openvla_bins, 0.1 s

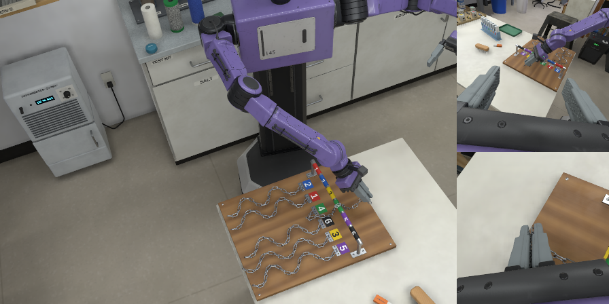R 459 149 1728, 63 70 33, -53 71 -47, 7. L 684 -263 1640, -62 78 -7, -69 -50 52, 94. Camera 1571, -12 -61 -78

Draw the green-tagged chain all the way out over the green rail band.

127 127 127 128 128 128 0 128 128 128 128 128 128 255
